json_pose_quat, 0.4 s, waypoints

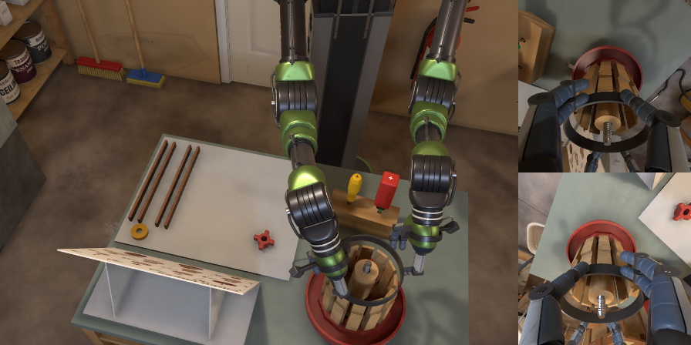R 793 -170 222, -7 10 -99, -90 -43 2, 44, tips 0 -31 145, 12 30 147, -12 30 146. L 745 4 220, 0 -12 -99, 100 10 -1, 44, tips 0 31 145, 12 -30 146, -12 -30 146. Base. Camera 1263 -337 1233, -60 2 -80, 3 100 0
{"right": {"position": [0.793, -0.170, 0.222], "rotation": [0.026, -0.843, 0.534, 0.056], "gripper": 0.044, "thumb": [0.000, -0.031, 0.145], "index": [0.012, 0.030, 0.147], "middle": [-0.012, 0.030, 0.146]}, "left": {"position": [0.745, 0.004, 0.220], "rotation": [0.039, 0.670, 0.740, -0.044], "gripper": 0.044, "thumb": [0.000, 0.031, 0.145], "index": [0.012, -0.030, 0.146], "middle": [-0.012, -0.030, 0.146]}, "base": [0.000, 0.000, 0.000]}

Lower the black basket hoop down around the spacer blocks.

{"right": {"position": [0.793, -0.164, 0.220], "rotation": [0.030, -0.845, 0.532, 0.057], "thumb": [0.000, -0.031, 0.146], "middle": [-0.012, 0.028, 0.146]}, "left": {"position": [0.746, 0.001, 0.219], "rotation": [0.044, 0.670, 0.739, -0.043], "gripper": 0.043, "thumb": [0.000, 0.032, 0.145], "middle": [-0.012, -0.027, 0.146]}}
